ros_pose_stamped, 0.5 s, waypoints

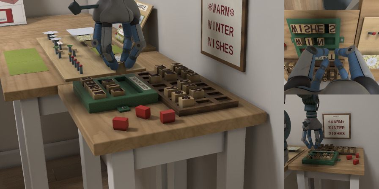R 523 -145 69, 0 -1 -100, 76 65 0, 30, tips 0 -24 157, 25 0 158, 0 25 158, -25 0 158. Base. Camera 155 -1108 337, 38 86 -33, 91 -41 -4
pose: {position: {x: 0.5233, y: -0.1451, z: 0.0691}, orientation: {x: 0.421, y: 0.907, z: -0.002, w: 0.003}}
gripper: {position: 0.0299}
thumb: {thumb_x: 0.0000, thumb_y: -0.0244, thumb_z: 0.1574}
index: {index_x: 0.0246, index_y: 0.0000, index_z: 0.1576}
middle: {middle_x: 0.0000, middle_y: 0.0245, middle_z: 0.1581}
ring: {ring_x: -0.0246, ring_y: 0.0000, ring_z: 0.1575}
base: {forward: 0.0000, left: 0.0000, turn_left: 0.000}

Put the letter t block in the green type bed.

pose: {position: {x: 0.4835, y: -0.1426, z: 0.0570}, orientation: {x: 0.421, y: 0.907, z: -0.001, w: 0.003}}
gripper: {position: 0.0274}
thumb: {thumb_x: 0.0000, thumb_y: -0.0235, thumb_z: 0.1571}
index: {index_x: 0.0229, index_y: 0.0000, index_z: 0.1574}
middle: {middle_x: 0.0000, middle_y: 0.0238, middle_z: 0.1572}
ring: {ring_x: -0.0241, ring_y: 0.0000, ring_z: 0.1576}
